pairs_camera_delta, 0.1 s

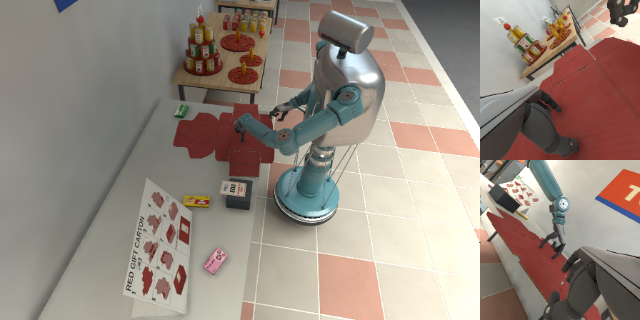R 201 -235 1678, -50 68 53, -80 -14 -58, 27, tips 16 18 106, 16 76 108, 6 43 74. L -2 -141 1616, -4 66 75, 34 71 -61, 40, tips 15 -10 125, 15 -86 126, 7 -44 67. Base. Camera 1912, 4 -66 -75

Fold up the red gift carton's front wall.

R: position x=-1 y=+0 z=+0 rotation rx=+0.0 ry=+0.1 rz=+0.0 grip=-1 thumb thumb_x=+0 thumb_y=+0 thumb_z=+1 index index_x=+0 index_y=+1 index_z=+0 middle middle_x=+0 middle_y=+0 middle_z=+0 | L: position x=+2 y=+11 z=+7 rotation rx=-0.3 ry=+0.2 rz=-0.2 grip=+7 thumb thumb_x=+0 thumb_y=+6 thumb_z=+0 index index_x=+0 index_y=-3 index_z=+0 middle middle_x=+0 middle_y=-1 middle_z=+0 | base forward=+0 left=+0 turn_left=+0.0
